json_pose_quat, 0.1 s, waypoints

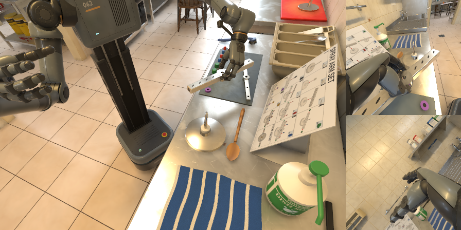R 547 -279 1349, 30 95 11, 93 -32 18, 96, tips 17 -13 122, 29 106 123, 6 107 125, -18 107 121. L 527 281 1016, -21 -36 -91, -88 47 1, 39, tips 16 -18 124, 26 -73 124, 6 -74 125, -13 -42 57. Base. Camera 955 -241 1529, -56 32 -76, 59 81 -9
{"right": {"position": [0.547, -0.279, 1.349], "rotation": [0.383, -0.499, -0.441, -0.640], "gripper": 0.096, "thumb": [0.017, -0.013, 0.122], "index": [0.029, 0.106, 0.123], "middle": [0.006, 0.107, 0.125], "ring": [-0.018, 0.107, 0.121]}, "left": {"position": [0.527, 0.281, 1.016], "rotation": [0.187, 0.502, -0.838, 0.105], "gripper": 0.039, "thumb": [0.016, -0.018, 0.124], "index": [0.026, -0.073, 0.124], "middle": [0.006, -0.074, 0.125], "ring": [-0.013, -0.042, 0.057]}, "base": [0.000, 0.000, 0.000]}

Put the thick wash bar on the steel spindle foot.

{"right": {"position": [0.546, -0.280, 1.349], "rotation": [0.383, -0.498, -0.441, -0.641]}, "left": {"position": [0.601, 0.156, 1.056], "rotation": [0.205, 0.325, -0.921, 0.069], "gripper": 0.025, "thumb": [0.020, -0.050, 0.114], "index": [0.025, -0.057, 0.120], "middle": [0.006, -0.057, 0.119], "ring": [-0.013, -0.041, 0.058]}, "base": [0.000, 0.000, -0.001]}
